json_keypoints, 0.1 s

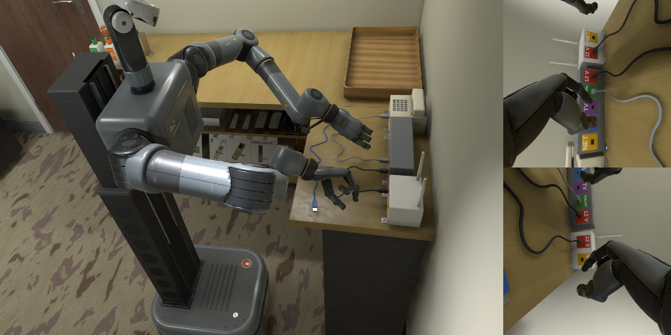R 569 -25 77, 49 -52 -70, 82 54 18, 15, tips 17 24 123, 25 68 125, 6 44 75, -13 40 67. L 614 233 79, 59 33 -74, -62 77 -15, 14, tips 17 -25 123, 25 -68 125, 6 -43 74, -13 -40 65. Base. Camera 559 -811 1002, -22 68 -70, 97 18 -14
{"right": {"points": [509.9, 37.8, 160.6, 554.8, -34.3, 74.0, 583.8, -15.2, 80.2], "thumb": [16.9, 24.3, 123.4], "index": [25.4, 68.3, 125.2], "middle": [5.6, 43.7, 74.8], "ring": [-13.1, 39.9, 66.6]}, "left": {"points": [543.3, 193.3, 167.5, 603.4, 246.1, 76.5, 624.4, 220.0, 81.5], "thumb": [17.0, -25.2, 123.2], "index": [25.4, -67.9, 124.8], "middle": [5.6, -43.3, 73.6], "ring": [-13.1, -40.3, 65.5]}, "base": [0.0, 0.0, 0.000]}

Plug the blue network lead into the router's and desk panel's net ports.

{"right": {"points": [494.1, 55.9, 160.1, 528.7, -20.9, 72.8, 559.9, -5.7, 78.9], "thumb": [16.8, 24.7, 124.2], "index": [25.5, 68.4, 125.2], "middle": [5.6, 43.8, 74.1], "ring": [-13.2, 39.9, 66.7]}, "left": {"points": [526.0, 231.1, 165.3, 576.9, 292.9, 74.2, 602.1, 270.0, 79.3], "thumb": [16.9, -25.2, 123.3], "index": [25.7, -67.5, 124.8], "middle": [5.6, -43.3, 75.0], "ring": [-13.3, -40.4, 66.0]}}
